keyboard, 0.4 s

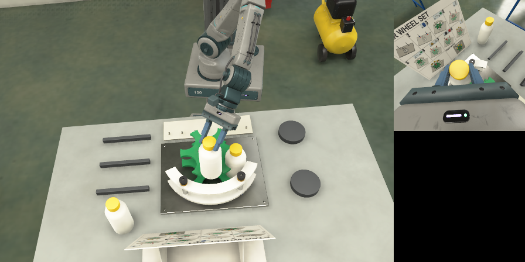R -23 968 697, -42 71 -56, -80 0 60, 44. Base. Camera 1259, -5 79 61, 100 7 0

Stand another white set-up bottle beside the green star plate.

> d1 f26 x10
